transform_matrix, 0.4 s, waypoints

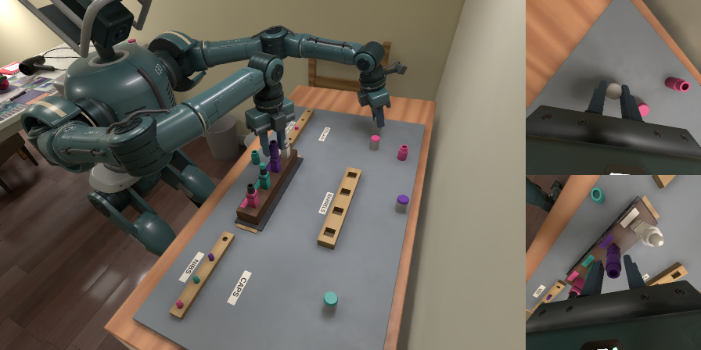R 459 35 128, 0 -1 -100, 53 85 -1, 35. L 672 331 66, 22 13 -97, 50 -87 -1, 24. Base. Camera 752 -512 604, -39 63 -67, 89 43 -11
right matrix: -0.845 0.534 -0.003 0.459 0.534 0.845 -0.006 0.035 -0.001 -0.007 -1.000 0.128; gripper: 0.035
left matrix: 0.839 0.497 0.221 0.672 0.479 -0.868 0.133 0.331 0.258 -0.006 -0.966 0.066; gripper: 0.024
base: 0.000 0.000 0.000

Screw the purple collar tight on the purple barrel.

right matrix: -0.845 0.535 -0.003 0.459 0.535 0.845 -0.006 0.035 -0.001 -0.006 -1.000 0.128; gripper: 0.011
left matrix: 0.839 0.497 0.222 0.672 0.479 -0.868 0.133 0.331 0.258 -0.005 -0.966 0.066; gripper: 0.013
